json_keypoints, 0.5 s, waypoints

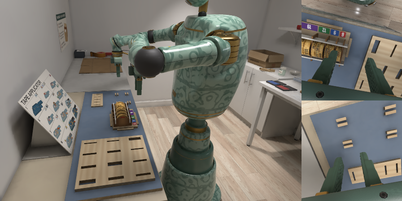R 430 -364 176, -1 -1 -100, -4 100 -1, 30. L 345 58 233, 1 0 -100, -5 100 0, 50. Base. Camera 448 948 602, -16 -89 -43, -99 17 4
{"right": {"points": [431.3, -363.0, 295.8, 431.1, -388.8, 176.0, 429.2, -338.8, 175.6]}, "left": {"points": [344.5, 57.9, 352.8, 343.5, 92.3, 232.7, 347.1, 22.7, 232.9]}, "base": [0.0, 0.0, 0.000]}

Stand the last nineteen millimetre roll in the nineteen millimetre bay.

{"right": {"points": [431.8, -363.8, 295.0, 431.2, -389.2, 175.0, 428.9, -339.2, 174.9]}, "left": {"points": [343.0, 61.2, 356.8, 341.6, 96.8, 237.0, 344.6, 27.1, 236.6]}, "base": [0.4, 0.2, -0.001]}
